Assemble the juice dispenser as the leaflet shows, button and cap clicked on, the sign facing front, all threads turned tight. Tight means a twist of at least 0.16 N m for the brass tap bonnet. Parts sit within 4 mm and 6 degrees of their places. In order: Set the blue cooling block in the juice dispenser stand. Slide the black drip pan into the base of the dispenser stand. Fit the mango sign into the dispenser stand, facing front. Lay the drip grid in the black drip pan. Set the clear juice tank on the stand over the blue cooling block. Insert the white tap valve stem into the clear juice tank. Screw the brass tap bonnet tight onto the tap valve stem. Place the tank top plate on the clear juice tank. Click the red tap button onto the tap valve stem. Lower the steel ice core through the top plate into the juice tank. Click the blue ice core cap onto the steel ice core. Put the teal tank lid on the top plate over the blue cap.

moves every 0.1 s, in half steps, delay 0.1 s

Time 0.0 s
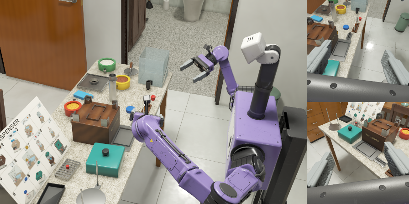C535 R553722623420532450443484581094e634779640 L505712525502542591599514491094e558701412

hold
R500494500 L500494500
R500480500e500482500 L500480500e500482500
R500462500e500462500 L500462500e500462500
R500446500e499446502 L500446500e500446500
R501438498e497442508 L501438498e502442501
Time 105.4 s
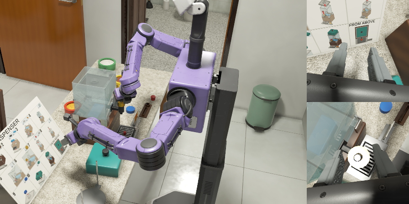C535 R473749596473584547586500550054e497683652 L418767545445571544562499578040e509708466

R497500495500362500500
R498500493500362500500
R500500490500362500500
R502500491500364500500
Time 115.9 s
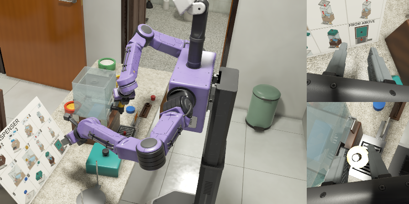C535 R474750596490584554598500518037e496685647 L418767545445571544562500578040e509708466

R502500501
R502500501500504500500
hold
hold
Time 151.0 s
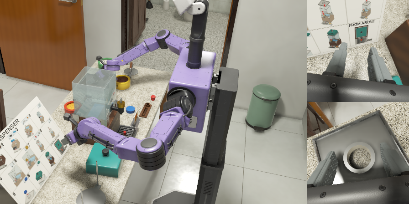C535 R420797722438571534548500588081e527719716 L418767545445571544562500578040e509708466

hold
R500500500500500500460
R500500500500500500460
R500500500500500500460
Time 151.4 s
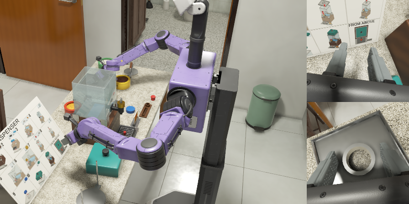C535 R420798723438571534548500588056e527719715 L418767545445571544562500578040e509708466

R500500500500500500490
R500500500500500500490
R500500500500500500490
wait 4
R499474494500498500500
R499444489500496500500
R497406472499488502500
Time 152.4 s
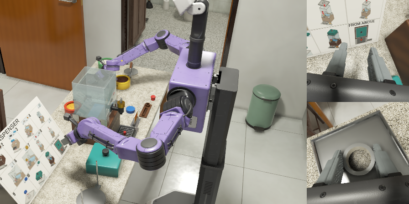C535 R419795722438571534548500588056e528717716 L418767545445571544562500578040e509708466

R501382454499480502500
R501372434499470502500
R502372427502466501500
R501378422502464501500
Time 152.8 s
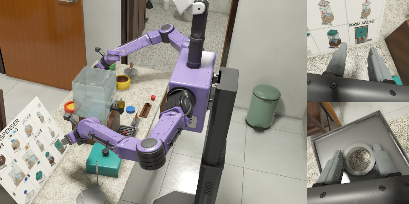C535 R420777714434571525536500593056e532711719 L418767545445571544562500578040e509708466

R504380418502464501500e530464511
R506380415499462502500
R512380415499460502500
R516380413499460502500
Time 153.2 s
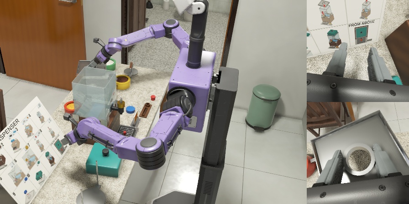C535 R421755698430571508511500599056e538702721 L418767545445571544562500578040e509708466

R520384411500460503500
R522386408500460503500
R526390406500458500500
R529390403500458500500
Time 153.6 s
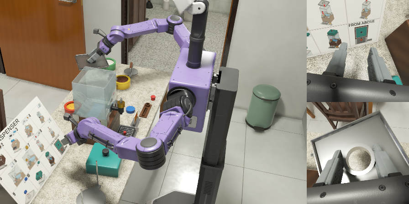C535 R424738684430571493490500600056e540698721 L418767545445571544562500578040e509708466

R531392400499456502500
R531396397500458503500
R531402394499458502500
R530408388499458502500
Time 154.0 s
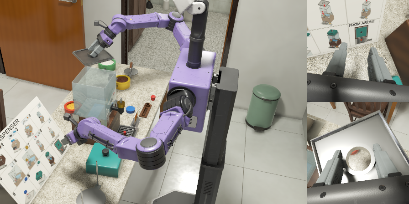C535 R429720667434571475465500594056e540693720 L418767545445571544562500578040e509708466

R528416384499458502500
R527430376500458503500
R526444367499458502500
R526460362499458502500
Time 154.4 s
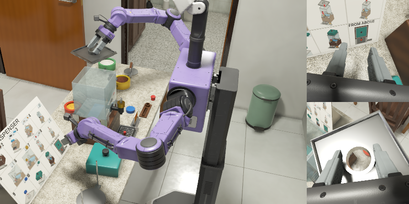C535 R434706644444571457440500580056e532686714 L418767545445571544562500578040e509708466

R524470361499458502500e440488457
R524480361500460500500
R524486361500462500500
R523496365499462502500
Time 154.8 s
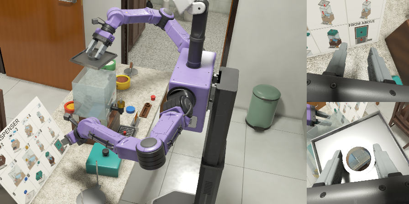C535 R438703622455571446424501565056e524684708 L418767545445571544562500578040e509708466

R521508374499466502500
R516524406499474502500
R512536440500484500500
R506528474
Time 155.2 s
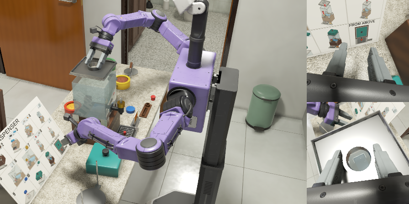C535 R441705601466571439413500549056e514683698 L418767545445571544562500578040e509708466

R504514495
hold
R503498502499500502500
hold
